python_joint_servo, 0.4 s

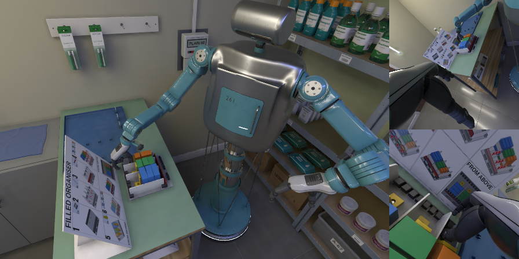R joints 19 27 -12 83 12 -74 40, 489 -376 41, -14 9 -99, 85 -50 -17, 26, tips 18 19 124, 15 78 126, 7 44 74. L joints 29 63 -9 109 95 -86 -37, 401 329 302, 0 0 -100, -42 91 0, 96, tips 15 12 123, 21 -106 124, 4 -106 125. Torso joints 449. Base. Camera 886 265 857, -66 -41 -63, -57 82 6
right.servo_j([0.338, 0.477, -0.206, 1.455, 0.215, -1.291, 0.692])
right.gripper.move(0.026)
right.move_thumb(0.018, 0.019, 0.124)
right.move_index(0.015, 0.078, 0.126)
right.move_middle(0.007, 0.044, 0.074)
left.servo_j([0.509, 1.097, -0.164, 1.900, 1.664, -1.506, -0.645])
left.gripper.move(0.096)
left.move_thumb(0.015, 0.012, 0.123)
left.move_index(0.021, -0.106, 0.124)
left.move_middle(0.004, -0.106, 0.125)
torso.move(0.449)
base.move(0.000, 0.000, 0.000)

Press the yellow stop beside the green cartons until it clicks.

right.servo_j([0.424, 0.457, -0.223, 1.531, 0.201, -1.439, 0.706])
right.gripper.move(0.029)
right.move_thumb(0.015, 0.016, 0.124)
left.servo_j([0.508, 1.097, -0.163, 1.899, 1.664, -1.506, -0.646])
